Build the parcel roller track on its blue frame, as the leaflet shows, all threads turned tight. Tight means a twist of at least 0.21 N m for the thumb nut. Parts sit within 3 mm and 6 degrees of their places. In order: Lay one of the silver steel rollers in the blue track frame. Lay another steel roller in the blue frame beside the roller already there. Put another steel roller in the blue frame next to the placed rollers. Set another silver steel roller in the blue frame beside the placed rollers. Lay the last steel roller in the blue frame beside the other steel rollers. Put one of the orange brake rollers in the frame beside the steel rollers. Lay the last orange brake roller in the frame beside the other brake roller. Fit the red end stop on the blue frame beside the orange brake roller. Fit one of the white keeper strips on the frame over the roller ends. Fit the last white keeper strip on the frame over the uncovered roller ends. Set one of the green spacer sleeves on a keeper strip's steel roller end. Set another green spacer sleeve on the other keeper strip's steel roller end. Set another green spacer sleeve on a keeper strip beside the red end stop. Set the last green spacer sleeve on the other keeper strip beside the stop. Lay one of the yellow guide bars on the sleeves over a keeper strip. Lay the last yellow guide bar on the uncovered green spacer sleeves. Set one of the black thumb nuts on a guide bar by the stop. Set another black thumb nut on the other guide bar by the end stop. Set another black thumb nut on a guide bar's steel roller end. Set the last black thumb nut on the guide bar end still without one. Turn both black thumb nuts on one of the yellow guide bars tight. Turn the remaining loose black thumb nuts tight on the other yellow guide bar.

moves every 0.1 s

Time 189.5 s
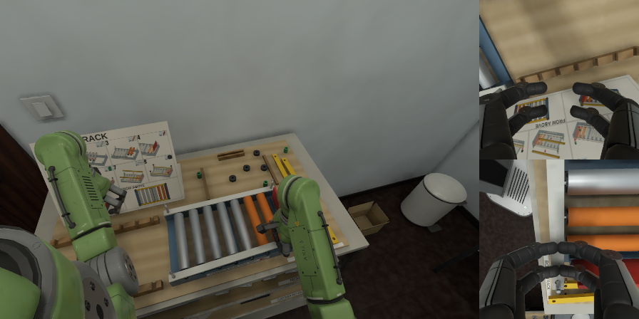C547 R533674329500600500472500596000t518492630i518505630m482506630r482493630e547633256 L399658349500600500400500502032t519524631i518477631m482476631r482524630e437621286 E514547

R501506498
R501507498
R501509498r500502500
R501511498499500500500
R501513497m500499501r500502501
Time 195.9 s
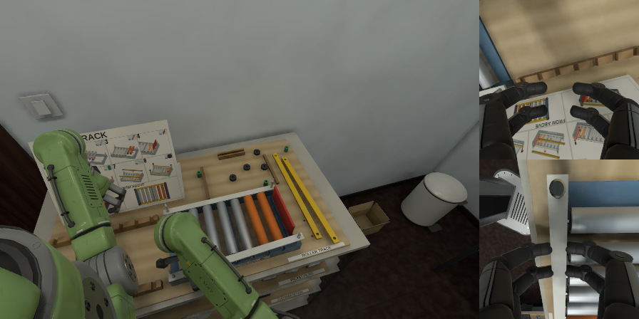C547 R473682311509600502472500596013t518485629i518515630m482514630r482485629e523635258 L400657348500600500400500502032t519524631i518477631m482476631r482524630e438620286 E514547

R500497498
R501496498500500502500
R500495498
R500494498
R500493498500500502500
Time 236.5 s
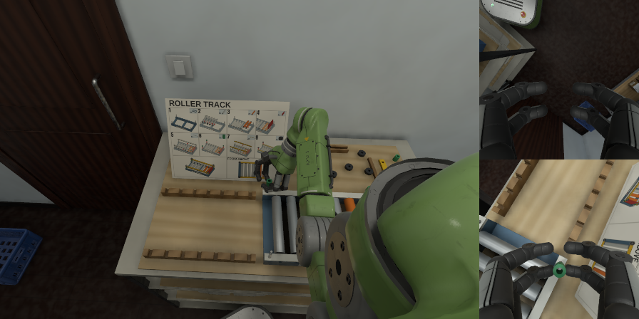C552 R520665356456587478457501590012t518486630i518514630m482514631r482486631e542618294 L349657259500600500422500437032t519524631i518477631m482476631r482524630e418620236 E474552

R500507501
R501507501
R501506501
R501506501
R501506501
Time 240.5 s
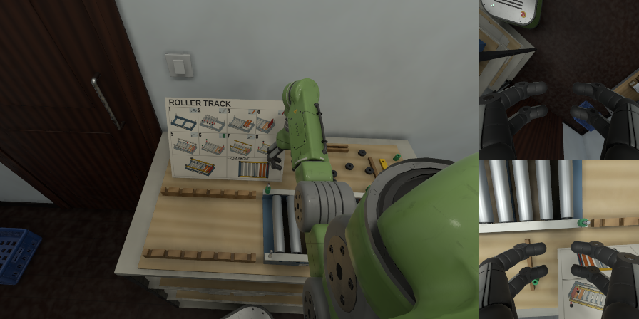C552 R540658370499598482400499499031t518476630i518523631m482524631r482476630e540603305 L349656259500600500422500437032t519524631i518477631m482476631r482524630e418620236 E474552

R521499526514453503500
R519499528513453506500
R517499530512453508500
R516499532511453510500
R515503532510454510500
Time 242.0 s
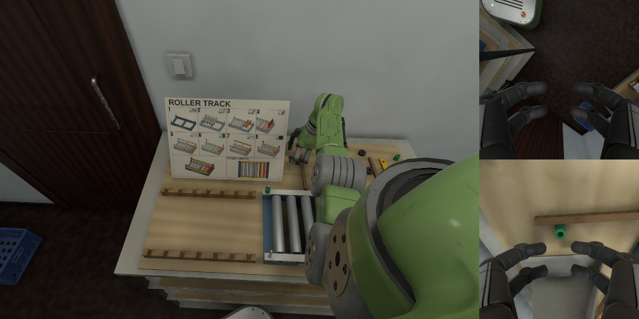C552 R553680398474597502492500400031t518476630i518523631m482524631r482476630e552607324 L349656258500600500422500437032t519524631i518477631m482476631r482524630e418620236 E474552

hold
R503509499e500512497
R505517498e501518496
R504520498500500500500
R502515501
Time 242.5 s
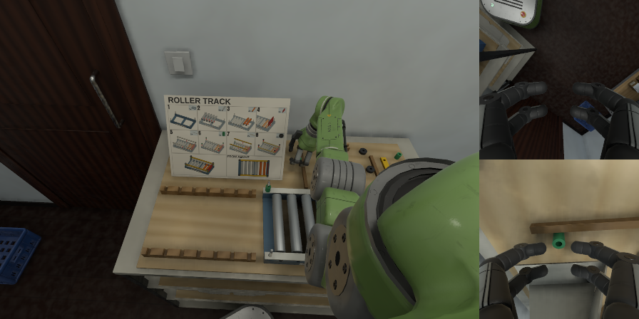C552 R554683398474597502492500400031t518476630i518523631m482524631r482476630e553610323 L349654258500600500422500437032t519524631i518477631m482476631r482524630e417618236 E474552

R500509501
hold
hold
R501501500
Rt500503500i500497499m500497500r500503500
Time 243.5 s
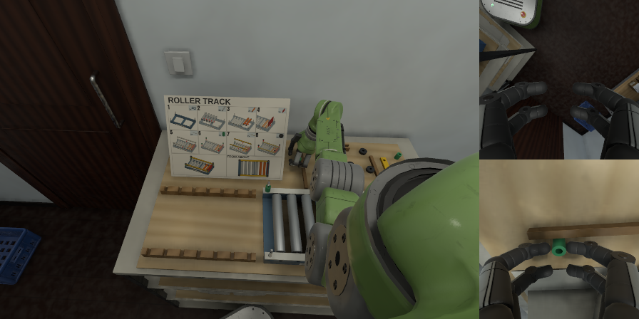C552 R554686398474597502492500400019t518482630i518517631m482518631r482483631e553611323 L349654258500600500422500437032t519524631i518477631m482476631r482524630e417618236 E474552

Rt500503500
Rt500501500i500499500m500499500
Rt500505497i500491495m500491495r500510495
Rt500510494i500483490m500483490r500517490
Rt500511493i500482489m500483489r500517489
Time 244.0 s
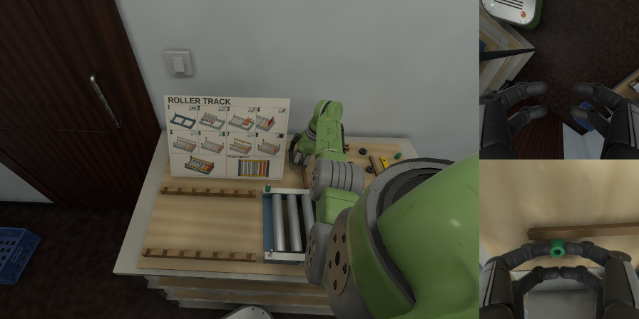C552 R554686398474597502492500400012t518485629i518512629m482508626r482493626e553611323 L349654258500600500422500437032t519524631i518477631m482476631r482524630e417618236 E474552

Rt501510496i500485493m500491496r500509496
Rt501507497i500489495m500495499r500505499
Rt501505498i500492497m500498501r500502501
R500500500t500503499i500494498m500500501r500500501
R500492500i500495498m500502501r500498501
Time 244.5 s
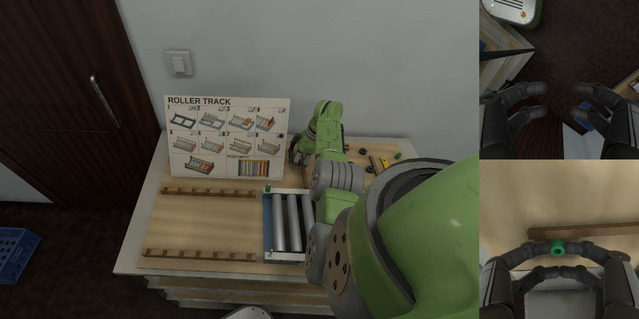C552 R554686398474597502492500400012t519485630i518513630m482507628r482494628e553611323 L349654258500600500422500437032t519524631i518477631m482476631r482524630e417618236 E474552

R501483501t499502499i500496498m500503501r500498501
R501481501t500501499i500497498m500503501r500497501
R501485500i500497499
R501492500i500498499m500502501r500497501
Rm500502501
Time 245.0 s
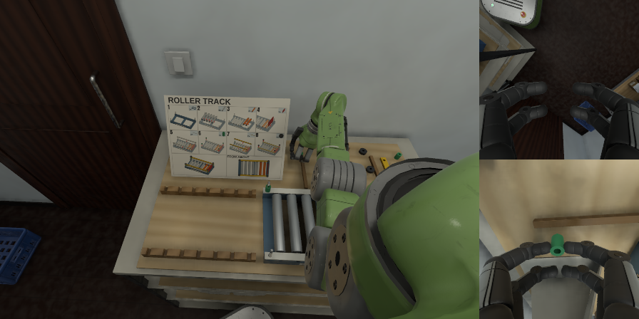C552 R554678398475597503492500400013t519484631i518513631m482511629r482490629e553609322 L349654258500600500422500437032t519524631i518477631m482476631r482524630e417618236 E474552

Rt500501500
Rr500499501
hold
Ri501499499 B498495497
B494485492
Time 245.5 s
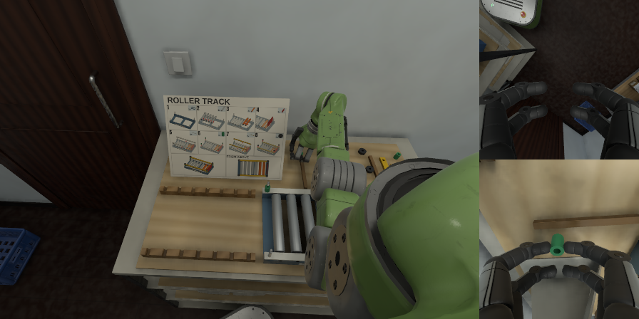C552 R555678398475597502492500400014t519483631i518513631m482512630r482489630e553608322 L349654259500600500422500437032t519524631i518477631m482476631r482524630e418618236 E474552

R502501501 B488473486
B483462481
B480452476
B477445472
R503501501500500501500 B475441470
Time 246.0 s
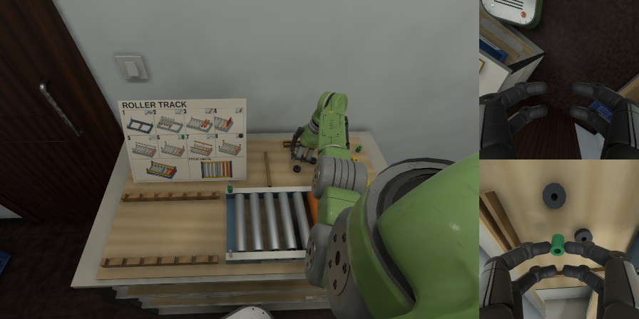C552 R555678398474597502492500400014t519483631i518514631m482512630r482489630e549608324 L350654259500600500422500437032t519524631i518477631m482476631r482524630e415618235 E474552

B474440469
B474441469
Ri500498500 B474445470
B475450473
B477458476
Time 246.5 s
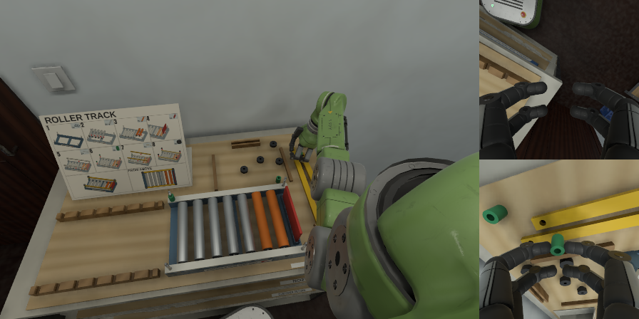C552 R553679396474597502492500400014t519483631i518514631m482512630r482489630e551608319 L348654257500600499422499437032t519524631i518477631m482476631r482524630e416618233 E474552

B482467481
B487478487
B493489494
hold
hold
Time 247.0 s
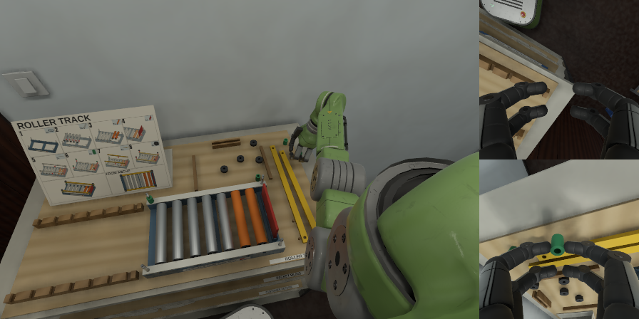C552 R553678397474596502492500400014t519483631i518513631m482512630r482489630e551608321 L348654258500600500422500437032t519524631i518477631m482476631r482524630e415618235 E474552

R498500500
hold
hold
hold
hold
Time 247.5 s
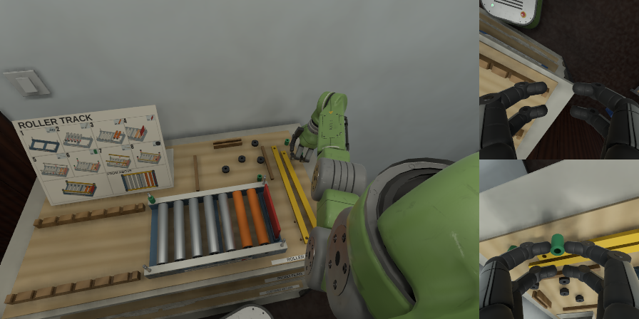C552 R554678397474597502492500400014t519483631i518513631m482512630r482489630e552608321 L349654258500600500422500437032t519524631i518477631m482476631r482524630e417618234 E474552

hold
hold
hold
R488495494500498500500e494507494
R475491487500496500500e487510487
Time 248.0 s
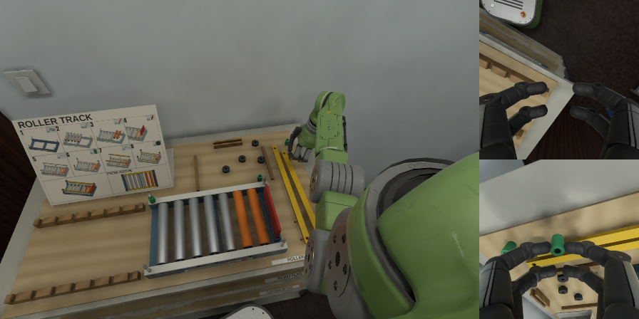C552 R551677395474597502494500400014t519483631i518513631m482512630r482489630e552609320 L349653258500600500422500437032t519524631i518477631m482476631r482524630e417617234 E474552

R463487481500495500500e482510481
R455483478500494500500e480506480
R451482476500493500500e480502479 Le499501501
R451482475500492500500
R452482474499492501500
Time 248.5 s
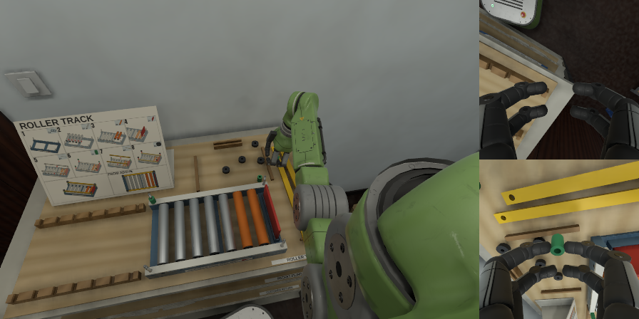C552 R527670384475597500505501400014t519483631i518513631m482512630r482489630e542613309 L349655258500600500422500437032t519524631i518477631m482476631r482524630e417619235 E474552

R453483473499493501500
R454485472499493501500
R454488470499492501500
R454492468499492500500
R454495466500492500500
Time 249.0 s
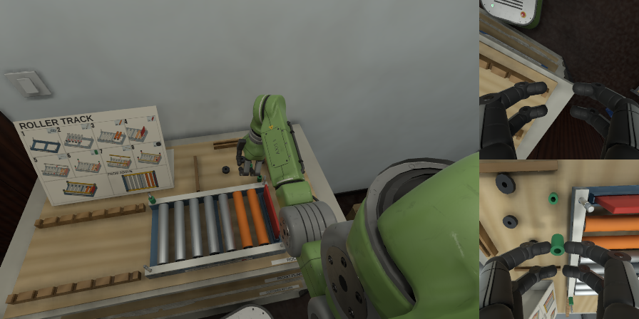C552 R504663370475597496517500402014t519483631i518513631m482512630r482489630e534614298 L349655258500600500422500437032t519524631i518477631m482476631r482524630e417619235 E474552

R456497465500492501500
R458497463499492501500
R459497462499493501500
R459497462500493501500
R459498461500492501500
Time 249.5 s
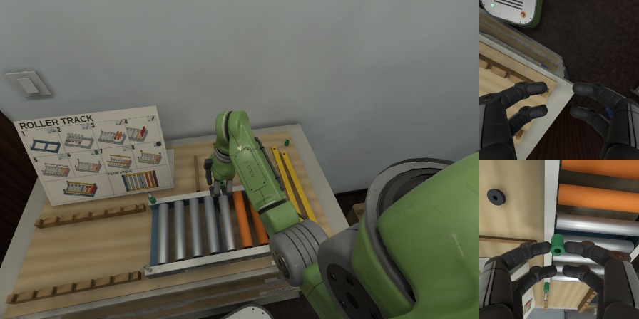C552 R479662349476597493532501405014t519483631i518513631m482512630r482489630e530616287 L349655258500600500422500437032t519524631i518477631m482476631r482524630e417619235 E474552

R460498460499492500500
R462497458499492500500
R464497457499492501500
R465497457500492501500
R466498456500493501500
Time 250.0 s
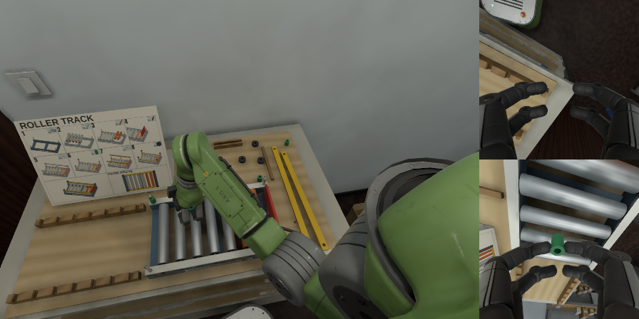C552 R459661327478597490545501411014t519483631i518513631m482512630r482489630e526618281 L349655258500600500422500437032t519524631i518477631m482476631r482524630e417619235 E474552

R467498455499493501500
R469497454499492501500
R470497453499492501500
R471497452499493500500
R473497454499493500500
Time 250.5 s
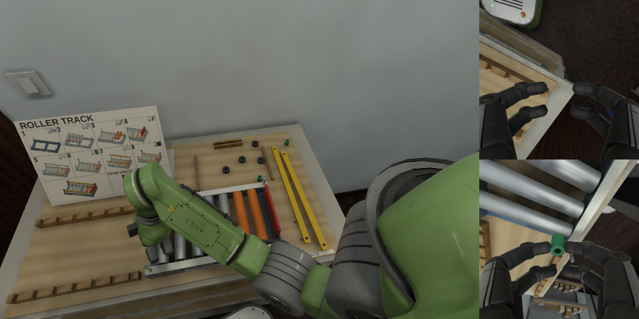C552 R444660305479597486556500417014t519483631i518513631m482512630r482489630e522619277 L349655258500600500422500437032t519524631i518477631m482476631r482524630e417619235 E474552

R476497459500494501500
R482497468500495501500
R488498478499497501500
R494499489499498501500
hold
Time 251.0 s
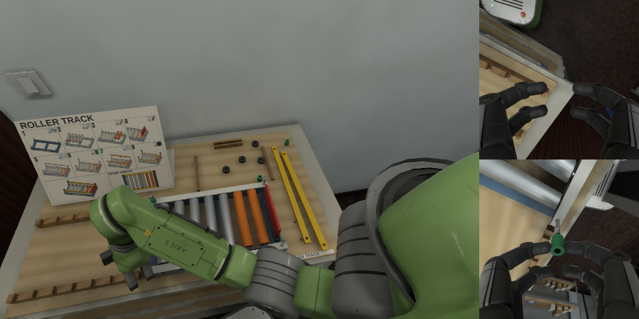C552 R435659290480597485562500422014t519483631i518513631m482512630r482489630e517620275 L349655258500600500422500437032t519524631i518477631m482476631r482524630e418619235 E474552

hold
R502499500
hold
hold
R502499499
R502498498
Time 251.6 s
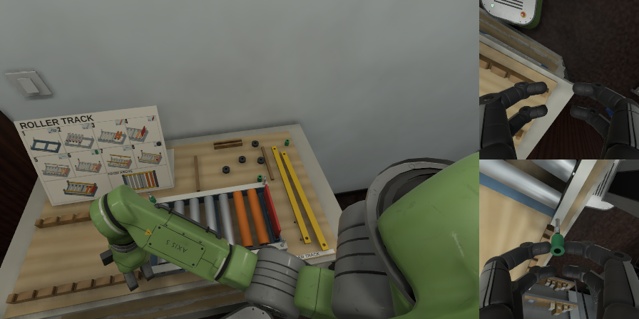C552 R435659290480597484562500422014t519483631i518513631m482512630r482489630e517620275 L349655258500600500422500437032t519524631i518477631m482476631r482524630e418619235 E474552

hold
hold
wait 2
R502502500499500501500
R502504501498500502500
R502505502498500502500
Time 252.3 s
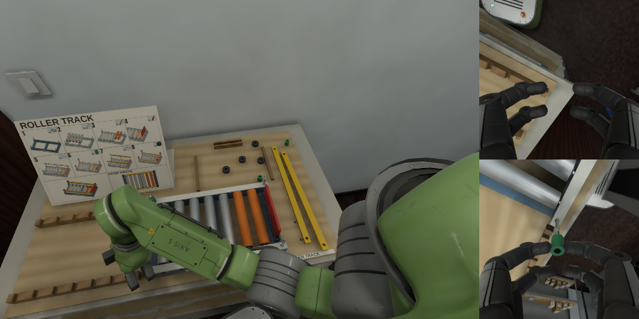C552 R435660290478596483562500422014t519483631i518513631m482512630r482489630e518621275 L349655258500600500422500437032t519524631i518477631m482476631r482524630e418619235 E474552

R502505501498500502500
R502506500
R502506499
R501505499
R501505499
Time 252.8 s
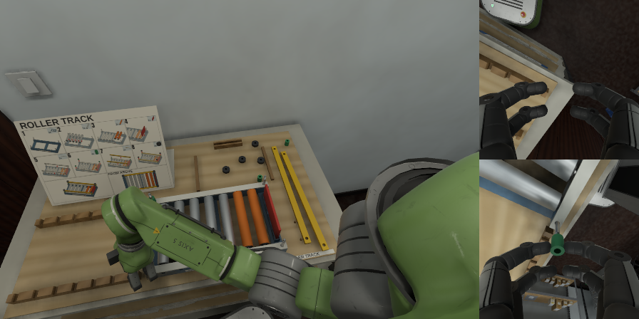C552 R435663290477596481562500422014t519483631i518513631m482512630r482489630e519622275 L349655258500600500422500437032t519524631i518477631m482476631r482524630e418619235 E474552

R501505500
R502505500
R502505500
R502505499
R501505499
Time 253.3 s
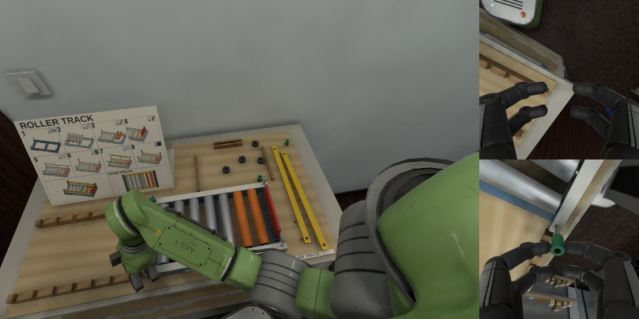C552 R435666290477596481562500422014t519483631i518513631m482512630r482489630e520624275 L349655258500600500422500437032t519524631i518477631m482476631r482524630e418619235 E474552

R501505500
R501503500
hold
hold
R502507499
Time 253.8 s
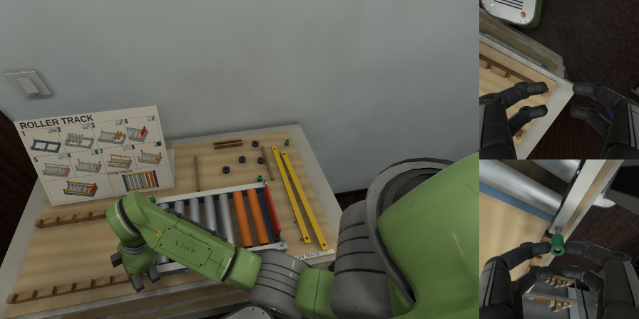C552 R435667290477596481562500422014t519483631i518513631m482512630r482489630e520624275 L349655258500600500422500437032t519524631i518477631m482476631r482524630e418619235 E474552

R502514499
R501517499
R501514500
R502509500
hold
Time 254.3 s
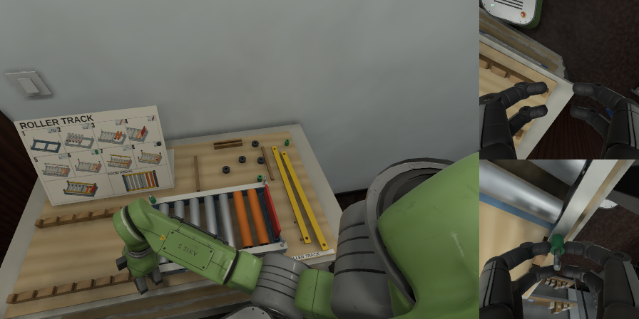C552 R435674290477596481562500422014t519483631i518513631m482512630r482489630e521627274 L349655258500600500422500437032t519524631i518477631m482476631r482524630e418619235 E474552

hold
hold
Rt500500499i500499499
Rt500501500i500499500
Rt500499500i500501500m500501500r500499500
Rt500498500i500502500m500502500r500498500
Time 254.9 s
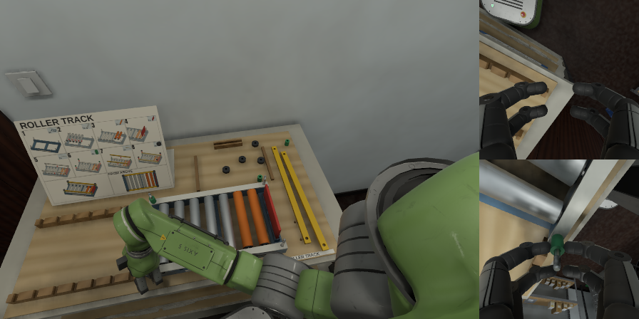C552 R435674290477596481562500422015t519483631i518514631m482512630r482488630e521627274 L349655258500600500422500437032t519524631i518477631m482476631r482524630e418619235 E474552

Rt500497500i500503500m500503500r500497500
Rt500497500i500503500m500504500r500496500
Rt500493500i500509499m500510500r500489500
Rt500495499
hold
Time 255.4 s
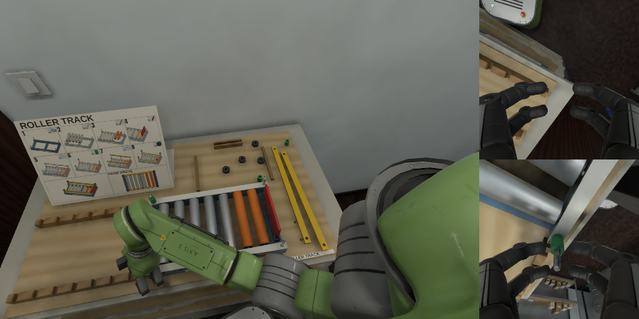C552 R435674290477596481562500422031t519475631i518522631m482522630r482478630e521627274 L349655258500600500422500437032t519524631i518477631m482476631r482524630e418619235 E474552

Rm500503501
Rt500501500m500502501
hold
R501491499
R501477499
R504468507501503500500
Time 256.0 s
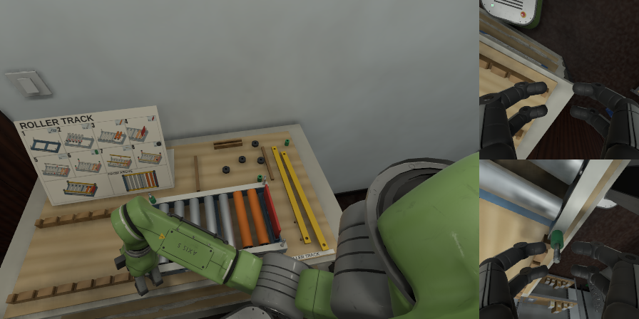C552 R435672290477596481562500422032t519476630i518524630m482524631r482476630e520625274 L349655258500600500422500437032t519524631i518477631m482476631r482524630e418619235 E474552

R509468519501509499500
R514478533501515498500
R519493543501519497500
R522503549502521496500
R524507550502523496500
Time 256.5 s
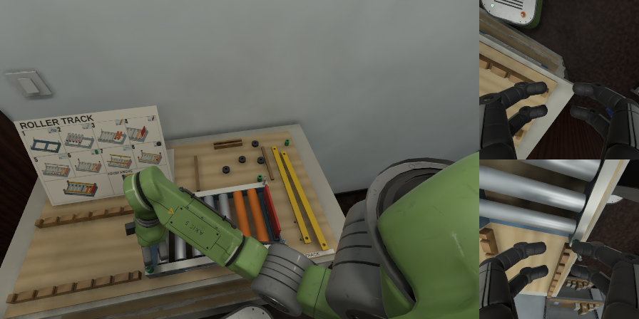C552 R442662308477597490539500408032t519476630i518524630m482524631r482476630e521623278 L349655258500600500422500437032t519524631i518477631m482476631r482524630e417619235 E474552

R526508549502523496500
R528508546501523496500
R530508545501524496500
R531507545501524496500
R533507544501523496500
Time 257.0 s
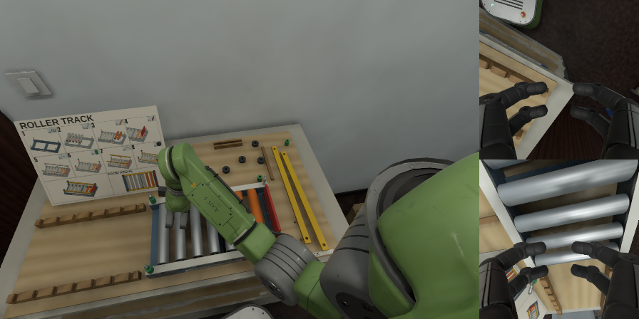C552 R455666331481598499501499400032t519476630i518524630m482524631r482476630e523624282 L349655258500600500422500437032t519524631i518477631m482476631r482524630e417619235 E474552

R536508542500523496500
R538508540500524495500
R540508538500524495500
R541507536500524496500
R543507534499524496500
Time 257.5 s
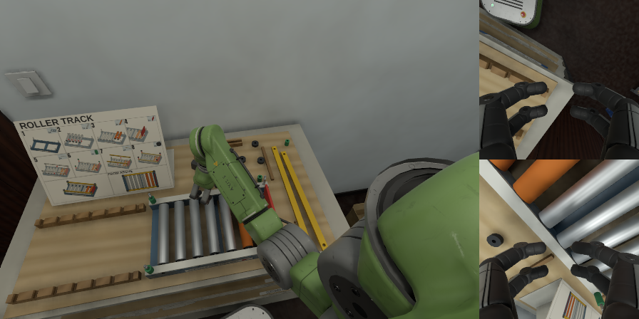C552 R477671355490599505455500411032t519476630i518524630m482524631r482476630e525625289 L349655258500600500422500437032t519524631i518477631m482476631r482524630e417619235 E474552

R544507533498523496500
R546507532498523497500
R547508530498523497500
R548508527498523497500
R547508524498522497500
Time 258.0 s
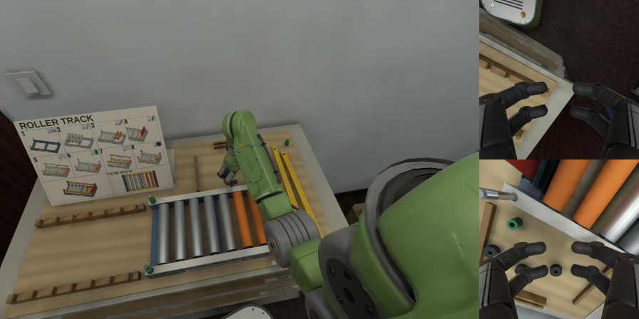C552 R501675371497600503422499437032t519476630i518524630m482524631r482476630e528625298 L349655258500600500422500437032t519524631i518477631m482476631r482524630e417619235 E474552

R545509521498520497500
R538509517499516498500
R527508511499511498500
R516506506500507499500
hold
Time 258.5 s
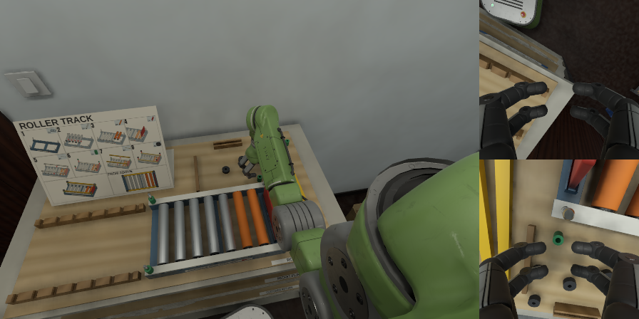C552 R517679379501600500409500459032t519476630i518524630m482524631r482476630e532625304 L349655258500600500422500437032t519524631i518477631m482476631r482524630e417619235 E474552

hold
R500499499
hold
hold
R501508499
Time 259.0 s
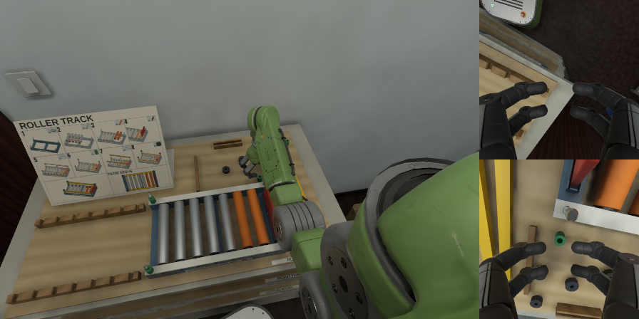C552 R518680379501600501408501460032t519476630i518524630m482524631r482476630e532625304 L349655258500600500422500437032t519524631i518477631m482476631r482524630e417619235 E474552

R500517499499499501500
R500519499
R500514500
R501508499
R501502499
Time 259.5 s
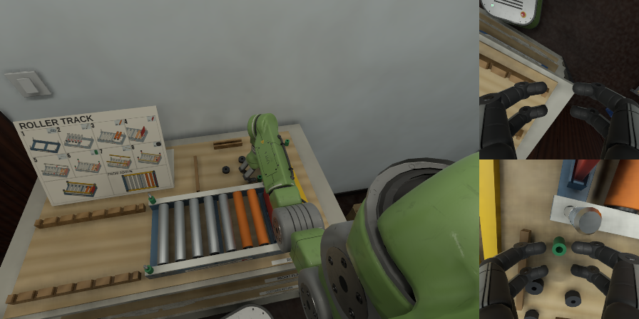C552 R518687379500600499409500460032t519476630i518524630m482524631r482476630e532627304 L349655258500600500422500437032t519524631i518477631m482476631r482524630e417619235 E474552

hold
hold
R501500499t500503500i500497500m500497500r500502500
R501501499t500505500i500495500m500495500r500505500
Rm500495500
